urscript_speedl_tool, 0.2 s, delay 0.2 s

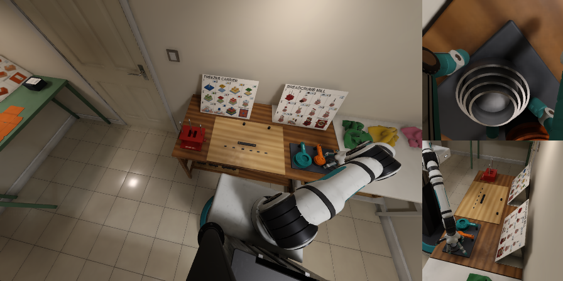R 826 929 309, 0 100 0, -96 0 29, 95, tips 0 -55 147, 111 -36 131, 32 45 147, -33 45 147, -111 -36 131. Base. Camera 964, 0 88 47, 100 0 0

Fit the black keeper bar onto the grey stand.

speedl(in_tool([-0.003, 0.000, -0.008, 0.00, 0.00, 0.00]), a=5)
rq_move(101)
set_thumb([0.000, 0.000, 0.000])
set_index([0.002, -0.001, -0.005])
set_middle([0.000, 0.000, 0.000])
set_ring([0.000, 0.000, 0.000])
set_little([-0.009, 0.000, -0.007])
set_base([0.000, 0.000, 0.00])
